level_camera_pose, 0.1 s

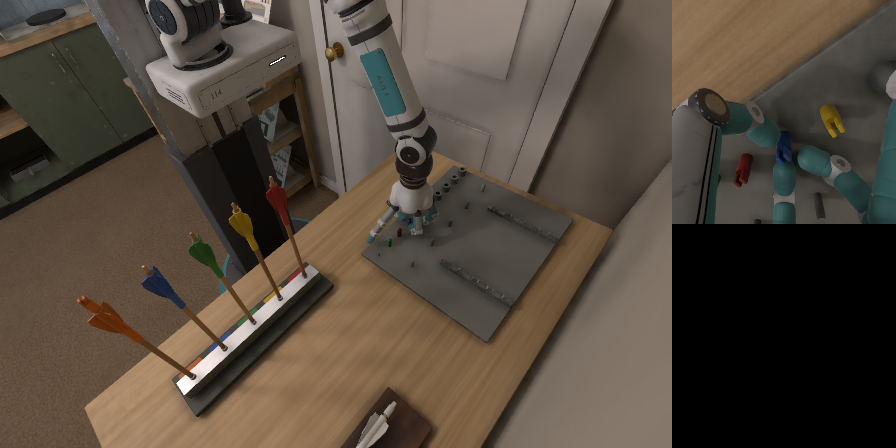R 113 697 573, 0 100 0, 72 0 -70, 22, tips 0 -19 133, 113 -37 129, 11 15 133, -11 15 132, -113 -36 129. Base. Camera 718, -9 76 64, 99 11 0
R528674393500600500572500430022t500500500i500500500m500500500r500500500l500500500 B500500500

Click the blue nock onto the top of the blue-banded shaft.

R528675393500600499572500430018t500503500i500500501m498497500r501497500
